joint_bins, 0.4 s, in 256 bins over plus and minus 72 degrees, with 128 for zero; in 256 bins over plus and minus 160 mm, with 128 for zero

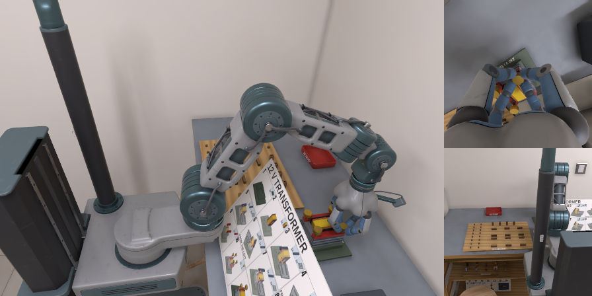R joints -2 8 22 98 0 61 159, 622 -37 99, 0 0 -100, -97 -25 0, 18, tips 0 -18 157, 18 0 157, 0 19 157, -19 0 157. Torso joints 576. Base. Camera 186 -508 764, 13 79 -60, 99 -15 2

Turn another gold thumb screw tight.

128 128 128 128 128 128 128 40 128 108 137 154 128 142 128 154 142 102 128 142 128 128 128 128
